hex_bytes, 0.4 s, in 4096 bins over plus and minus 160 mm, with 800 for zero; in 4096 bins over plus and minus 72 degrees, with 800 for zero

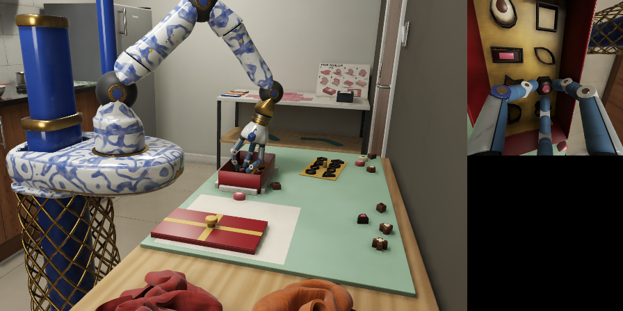R 40 385 1157, -31 95 -4, -70 -20 68, 28, tips 0 -22 146, 19 11 147, -19 11 147. Base. Camera 424, 1 29 96, 100 -2 0

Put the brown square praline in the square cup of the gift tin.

85C849675800800800CBC8007F280080C806800800800800800800800
